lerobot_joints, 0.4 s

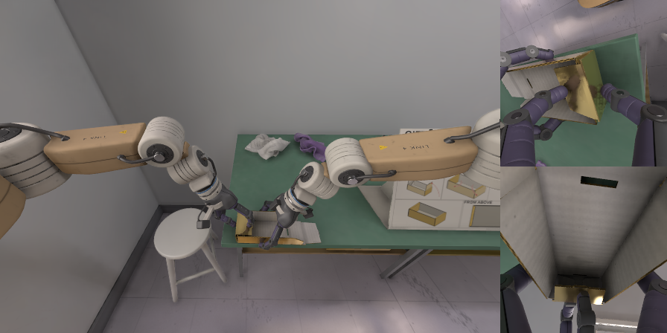R joints 107 20 -116 102 -36 11 -8, 403 -29 13, 2 50 -87, -100 -5 -5, 74, tips 0 -46 146, 0 44 146. L joints 99 19 -94 97 -62 10 65, 405 32 40, 0 -44 -90, 27 86 -42, 37, tips 0 28 146, 0 -26 147. Torso joints 384. Base. Camera 122 1 466, 79 1 -61, 1 -100 0
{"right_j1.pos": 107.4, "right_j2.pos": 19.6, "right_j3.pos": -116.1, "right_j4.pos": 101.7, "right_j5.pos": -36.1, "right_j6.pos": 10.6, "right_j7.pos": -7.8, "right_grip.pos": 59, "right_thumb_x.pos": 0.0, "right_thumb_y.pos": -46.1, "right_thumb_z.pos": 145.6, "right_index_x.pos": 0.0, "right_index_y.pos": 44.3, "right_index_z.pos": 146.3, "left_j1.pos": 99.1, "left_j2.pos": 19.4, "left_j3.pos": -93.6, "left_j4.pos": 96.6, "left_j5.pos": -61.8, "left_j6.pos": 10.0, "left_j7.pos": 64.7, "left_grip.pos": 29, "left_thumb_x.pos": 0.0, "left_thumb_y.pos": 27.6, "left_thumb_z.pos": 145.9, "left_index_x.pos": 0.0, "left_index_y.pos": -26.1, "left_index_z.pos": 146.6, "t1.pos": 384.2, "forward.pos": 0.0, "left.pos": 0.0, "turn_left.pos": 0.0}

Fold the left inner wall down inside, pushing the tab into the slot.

{"right_j1.pos": 107.4, "right_j2.pos": 19.6, "right_j3.pos": -116.1, "right_j4.pos": 101.7, "right_j5.pos": -36.1, "right_j6.pos": 10.5, "right_j7.pos": -7.8, "right_grip.pos": 45, "right_thumb_x.pos": 0.0, "right_thumb_y.pos": -39.7, "right_thumb_z.pos": 145.6, "right_index_x.pos": 0.0, "right_index_y.pos": 33.0, "right_index_z.pos": 145.3, "left_j1.pos": 99.4, "left_j2.pos": 18.8, "left_j3.pos": -93.7, "left_j4.pos": 96.2, "left_j5.pos": -62.5, "left_j6.pos": 10.0, "left_j7.pos": 65.8, "left_grip.pos": 28, "left_thumb_x.pos": 0.0, "left_thumb_y.pos": 27.3, "left_thumb_z.pos": 146.4, "left_index_x.pos": 0.0, "left_index_y.pos": -25.0, "left_index_z.pos": 146.6, "t1.pos": 384.1, "forward.pos": 0.0, "left.pos": 0.0, "turn_left.pos": 0.0}
